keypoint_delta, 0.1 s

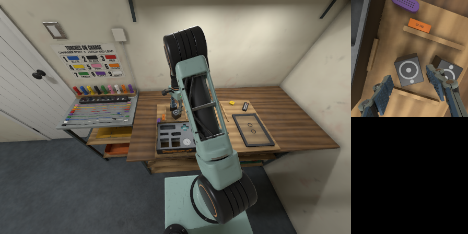R 7 620 577, 0 100 -1, -61 1 80, 68. Base. Camera 724, 0 78 63, 100 0 0

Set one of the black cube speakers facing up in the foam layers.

R500501499500501502500500502 B500500500
